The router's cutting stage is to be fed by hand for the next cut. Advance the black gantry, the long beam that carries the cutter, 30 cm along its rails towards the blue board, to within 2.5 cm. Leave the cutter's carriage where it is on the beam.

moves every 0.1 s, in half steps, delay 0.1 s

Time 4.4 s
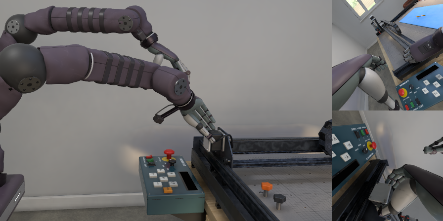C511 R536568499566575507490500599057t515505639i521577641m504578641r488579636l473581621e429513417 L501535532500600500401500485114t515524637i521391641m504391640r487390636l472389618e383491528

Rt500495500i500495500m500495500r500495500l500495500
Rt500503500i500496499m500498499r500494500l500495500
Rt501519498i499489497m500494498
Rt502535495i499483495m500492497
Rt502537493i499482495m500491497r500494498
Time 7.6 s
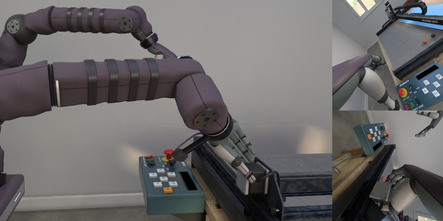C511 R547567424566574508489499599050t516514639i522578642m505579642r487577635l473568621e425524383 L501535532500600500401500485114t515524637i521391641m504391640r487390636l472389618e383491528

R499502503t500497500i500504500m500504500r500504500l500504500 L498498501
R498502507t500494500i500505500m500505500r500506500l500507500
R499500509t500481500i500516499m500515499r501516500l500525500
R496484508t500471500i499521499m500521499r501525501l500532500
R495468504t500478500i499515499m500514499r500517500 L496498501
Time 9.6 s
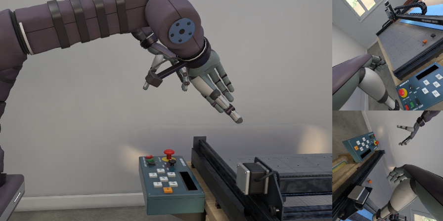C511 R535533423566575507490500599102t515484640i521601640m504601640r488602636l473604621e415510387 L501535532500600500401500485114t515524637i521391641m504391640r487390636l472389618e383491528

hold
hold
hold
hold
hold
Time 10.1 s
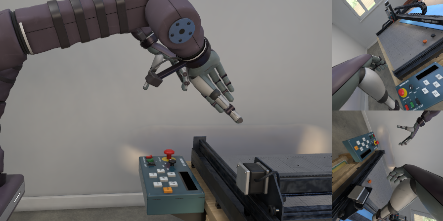C511 R535533423566575507490500599102t515484640i521601640m504601640r488602636l473604621e415510387 L501535532500600500401500485114t515524637i521391641m504391640r487390636l472389618e383491528

done
